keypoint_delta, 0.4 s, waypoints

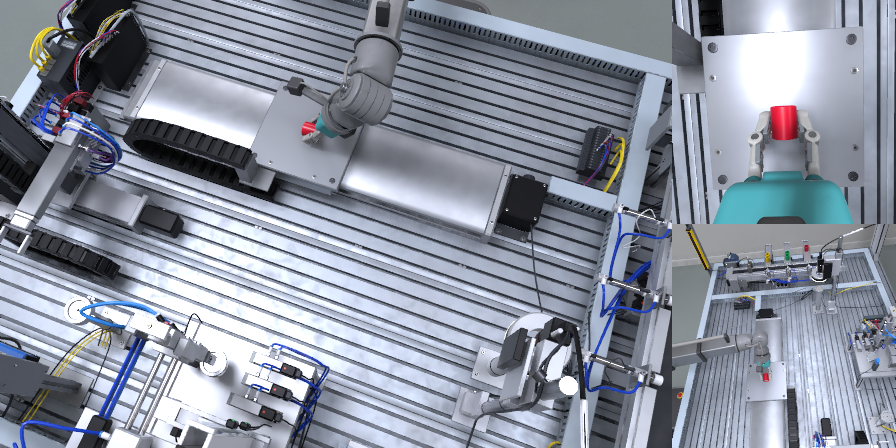R -80 991 565, -51 84 19, 35 0 94, 26. Camera 1877, -3 94 35, 100 3 0

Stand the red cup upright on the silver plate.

R500499500491500476509500525
